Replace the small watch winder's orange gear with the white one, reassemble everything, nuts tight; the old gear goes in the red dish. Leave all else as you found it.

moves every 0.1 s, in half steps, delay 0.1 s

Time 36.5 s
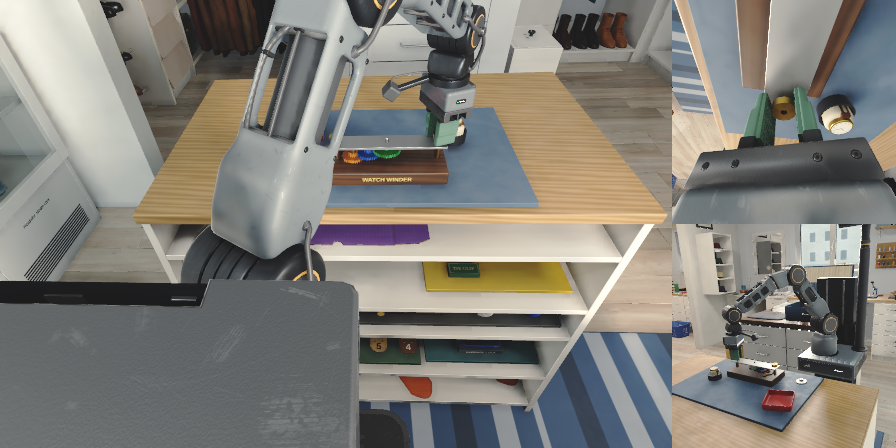C543 R546602422500600501460499592024e503519358

R500502500500378500500
R500502500500378500500
R500502500500378500500
R500502500500378500500
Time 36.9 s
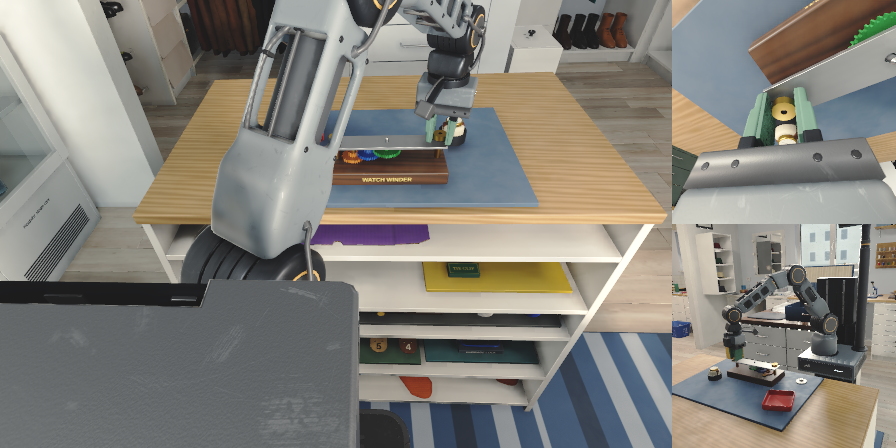C543 R546602422500600500403500526024e503519358

R500502500501378502500
R500502500501378502500
R500502500500378500500
R500502500500378500500
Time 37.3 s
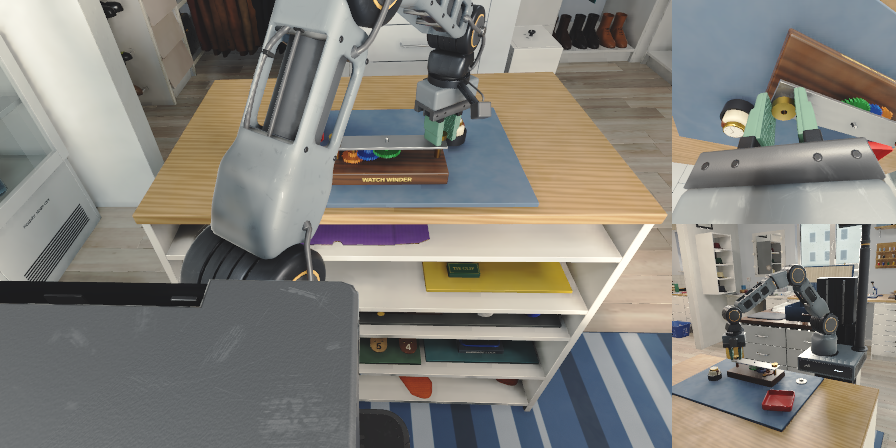C543 R546602422500600501420500441024e503519358

R500502500501378502500
R500502500501378502500
R500502500500378500500
R500502500500378500500
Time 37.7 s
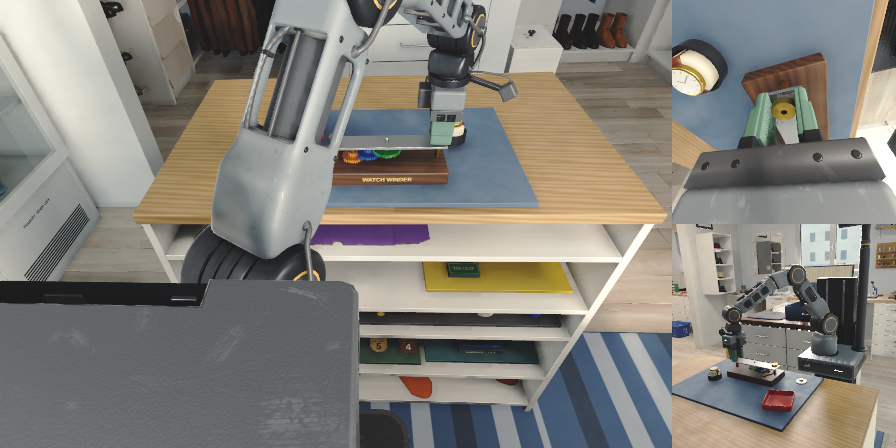C543 R546602422500600501496501400024e503519358

R500502500500386500510
R500502500500428500500
R500502500500472500500
hold
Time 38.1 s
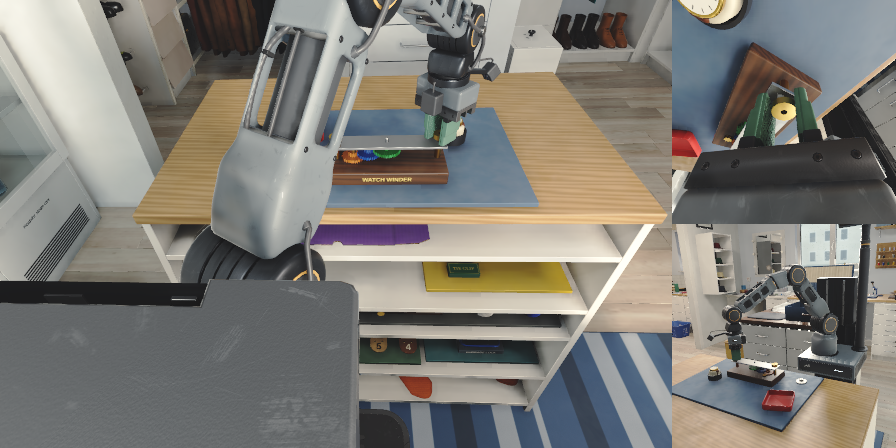C543 R546602422500600501566500425024e503519358

hold
hold
hold
hold
R500502500500550500500
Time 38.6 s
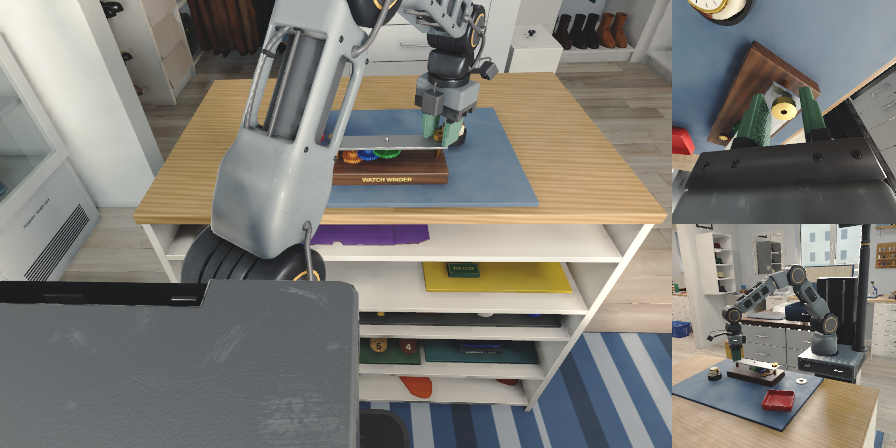C543 R546602422500600501567500426034e503519358

R500502500500600500500
R500502500500620500500
R500502500500622500500
R500502500500622500500
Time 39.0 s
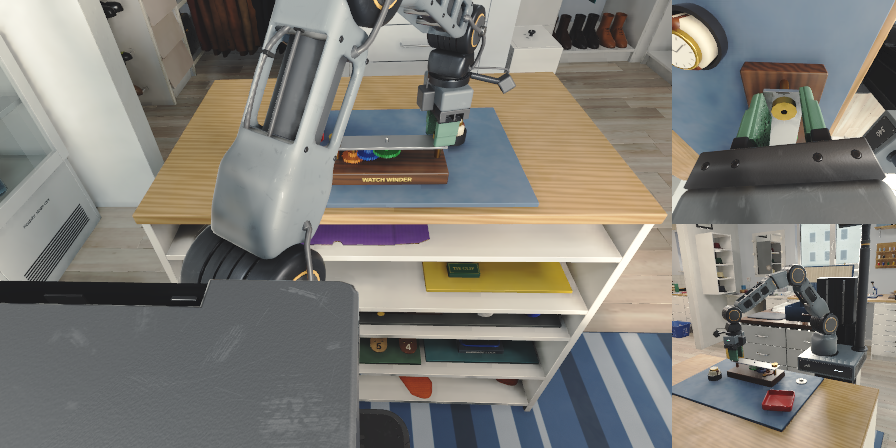C543 R546602422500600501505501400034e503519358

R499502498500622500500
R499502498500620500500
R500502500500620500500
R501502502500622500500
